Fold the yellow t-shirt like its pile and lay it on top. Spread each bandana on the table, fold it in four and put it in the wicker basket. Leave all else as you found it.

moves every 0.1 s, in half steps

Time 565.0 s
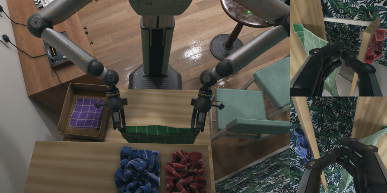C568 R468735306512555418492583555000t500495644i523511645m500509649r477496644e391664398 L560732303483555418489417446000t500513646i523503645m500498647r477503645e640656387

R501534540506500500500 L501534540506500500500e502506500
R501534538504500500500e500508502 L503534538504500500500
R503534540504500500500 L501532540504500498500
R503532540504500502500 L501534540506500498500
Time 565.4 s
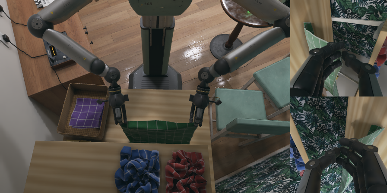C568 R468743314512559420492581558000t500495644i523511645m500509649r477496644e390666399 L560740311484559421488419442000t500513646i523503645m500498647r477503645e640658388

R501536540506500502500 L501536542506500500500
R501536538506500500500 L501534540504500500500
R501538540506500500500 L501534540504500500500e502528508
R501536542 L501536542504500498500e504536512
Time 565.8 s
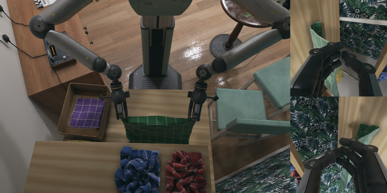C568 R469751323512562423491578562000t500495644i523511645m500509649r477496644e390669400 L560748320484562423488422439000t500513646i523503645m500498647r477503645e641662389

R501536542504500502500 L503536542506500498500
R501536540506500502500 L503536542506500500500
R501538542506500500500 L501538542504500500500e502528510
R501536540504500500500 L501538542504500500500e502536514
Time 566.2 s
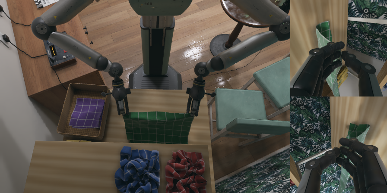C568 R469759330511565425490576564000t500495644i523511645m500509649r477496644e390673402 L561755328485565426487424436000t500513646i523503645m500498647r477503645e642669392

R501538542504500500500 L501536542504500500500e502530512
R503536542504500500500 L501536542504500498500e502532514
R503538542506500502500 L501538542506500498500e502534516
R501538540506500502500 L501538542506500500500e500528512
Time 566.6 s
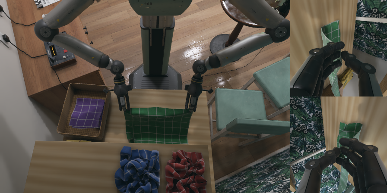C568 R469768341511568428490573568000t500495644i523511645m500509649r477496644e391677402 L561765338486569429486427433000t500513646i523503645m500498647r477503645e643676395

R501538540506500502500e502528512 L501538542506500500500
R501538542508500502500e502528514 L501540546508500498500e496528510
R499538542508500500500 L501540546508500498500e500532518
R501538542506500500500 L501540546506500498500e498530514
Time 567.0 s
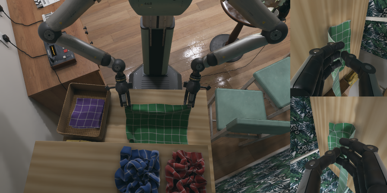C568 R469777349510572432489569572000t500495644i523511645m500509649r477496644e392682404 L561774347486573433486431429000t500513646i523503645m500498647r477503645e642682398

R503538542506500502500 L501540544506500498500
R503540542508500502500e502530518 L501542544508500500500
R501538540508500502500e500530522 L501540544508500500500e496528518
R499538544508500502500 L501540546508500498500e498532522
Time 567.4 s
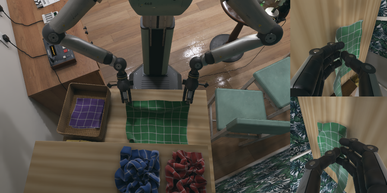C568 R470785357510576436489565575000t500495644i523511645m500509649r477496644e393688407 L561783355487576436485435426000t500513646i523503645m500498647r477503645e641688400

R501538544508500500500 L501540548508500498500
R501538542508500500500 L501538544506502498500
R501538542508500502500 L501538544506500498500
R501538542506500502500 L501538544508500500500e494526516
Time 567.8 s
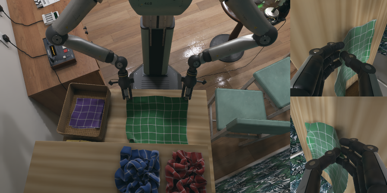C568 R470795368509580441488560579000t500495644i523511645m500509649r477496644e395693408 L562793366488580441484440422000t500513646i523503645m500498647r477503645e639694402

R501536540506500502500e508524512 L501536544506500500500e498528526
R503534540506500500500e504528522 L503534542506500498500e494526520
R501532540504500500500e506526518 L501532540
R501530538504500500500 L501530536504500500500
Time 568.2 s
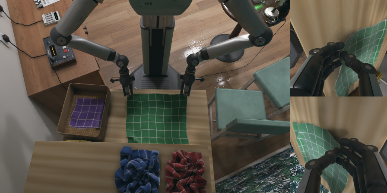C568 R470802375508582444488557582000t500495644i523511645m500509649r477496644e396699412 L562800374489583445483443419000t500514646i523503645m500498647r477503645e638700406

R501526532504500500500 L501526534504500500500
R500524528 L500524530e494520516
R500520526502500502500 L500520526502500498500e496520522
R500516524502500502500e504516514 L500516526e498516520
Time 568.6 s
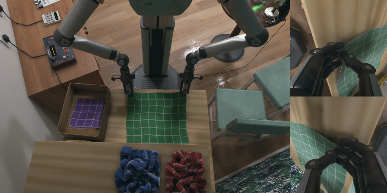C568 R470808383508584446488554583000t500495644i523511645m500509649r477496644e399702413 L562807381489584447483446418000t500513646i523503645m500498647r477503645e637704410

R500514520502500500500e502516520 L500514522502500500500
R500512520502500500500e500512518 L500512518
R500508514e502508512 L500508514
R500508510 L500506510502500500500
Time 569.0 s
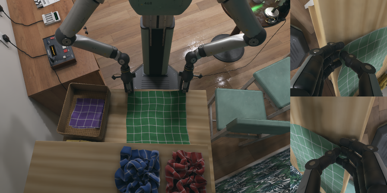C568 R470811386508585447488553584000t500495644i523511645m500509649r477496644e399705417 L562810385489585448483447417000t500513646i523503645m500498647r477503645e636706411

L500504506
hold
hold
hold
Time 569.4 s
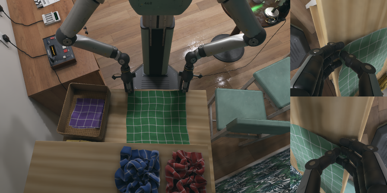C568 R470812387508585447488553584000t500495644i523511645m500509649r477496644e399705417 L562810386489585448483447417000t500513646i523503645m500498647r477503645e636706412

hold
hold
L500498500
hold
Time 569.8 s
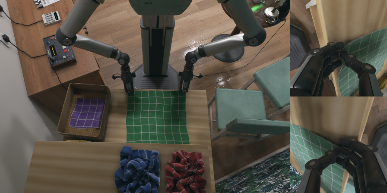C568 R470812387508585447488553584000t500495644i523511645m500509649r477496644e399705417 L562810386489585448483447417000t500513646i523503645m500498647r477503645e636706411

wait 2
R500498504t500506497i500502501m500490496r500503501 Lt500495498i500489501m500493499r500490501
Rt500494499i500508501m500501497r500514502 L500498504t500498498i500486501m500488499r500486501
R500498508t500481501i500514502m500513498r500524503 L500498508t500502498i500484501m500483498r500484501
R500496510t500477501i500515502m500513498r500527502 L500496510t500508499i500486501m500482499r500485501
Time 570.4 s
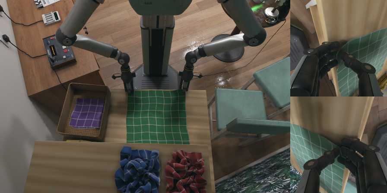C568 R470812388508585447488553584002t500491644i523517646m500511647r477506646e399705417 L562810386489585448483447417005t500512645i523491646m500489646r477492646e636706412

R500494510t500479501i500510501m500517499r500521501 L500494510t500512500i500487500m500487500r500487500
R500492510t500488500 L500494512t500513500i500487500m500490501r500487500
R500492512m500506500 L500492514t500512501i500489500m500494501r500489500
R500490514 L500488514
